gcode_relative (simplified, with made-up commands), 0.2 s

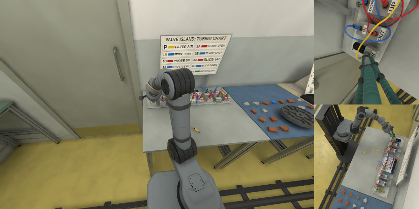R 667 138 76, 58 1 -81, -40 -87 -29, 14. Base. Head -5 44. Camera 22 162 636, 72 -6 -69, -9 -100 0

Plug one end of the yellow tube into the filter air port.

G91 G1 X0.0 Y0.0 Z0.0 A0.0 B0.0 C0.0 S27.6
